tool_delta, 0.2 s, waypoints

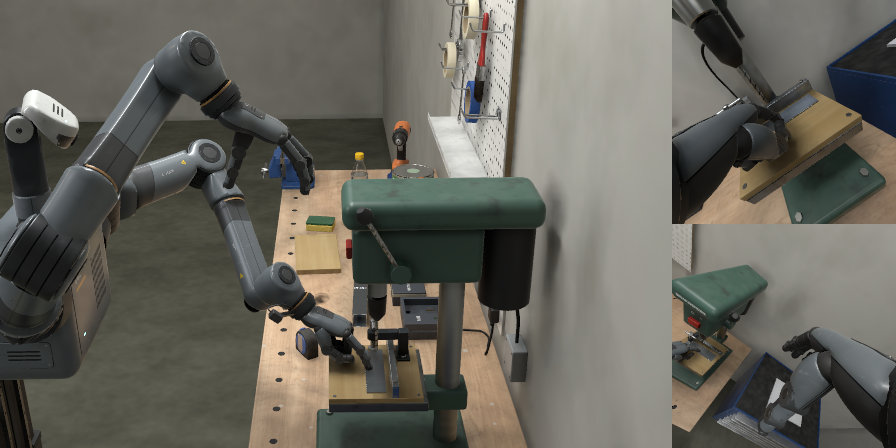R -113 478 1244, 0 100 0, 100 0 1, 96, tips 17 -13 122, 29 106 124, 6 107 125, -18 107 121. L -4 1010 1528, 13 98 -16, -99 15 8, 0, tips 35 -77 95, 30 -111 120, 6 -40 64, -13 -37 59. Camera 1221, 0 41 91, 100 1 0

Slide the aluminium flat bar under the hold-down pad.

R501503501500500500500 L499499495493500499500t500500500i499506502m500500501r500500500
